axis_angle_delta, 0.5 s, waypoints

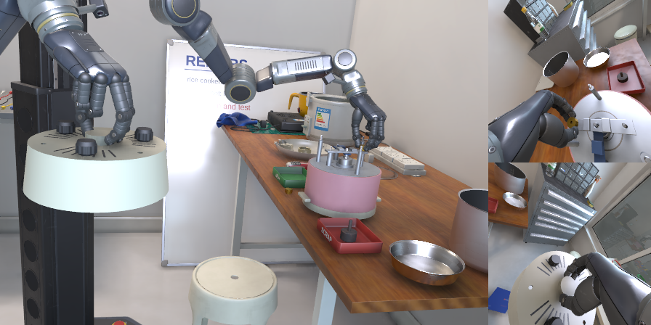R 408 -268 306, 0 0 -100, 99 15 0, 31, tips 14 24 124, 24 69 125, 6 71 125, -10 43 56, -22 42 51. L 510 529 187, -1 0 -100, -98 20 1, 15, tips 15 -32 124, 23 -62 125, 7 -62 125, -10 -41 57, -22 -41 51. Base. Camera 927 -674 460, -53 80 -28, 81 58 9

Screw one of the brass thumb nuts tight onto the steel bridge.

right position: 0.0 0.0 0.0; gripper: 1.7; thumb: 0.3 2.7 -0.9; index: -0.3 -1.2 -0.4; middle: 0.0 -1.4 -0.5; ring: 0.0 0.0 0.0; little: 0.1 -0.1 0.1
left position: 0.2 0.1 0.0; rotation: -0.01 0.00 -1.00 40.4; gripper: 0.1; thumb: 0.0 -1.3 -0.4; index: -0.1 0.6 -0.2; middle: 0.0 0.5 -0.2; ring: 0.0 -0.1 -0.1; little: 0.0 0.0 0.0
base: 0.0 0.0 0.0
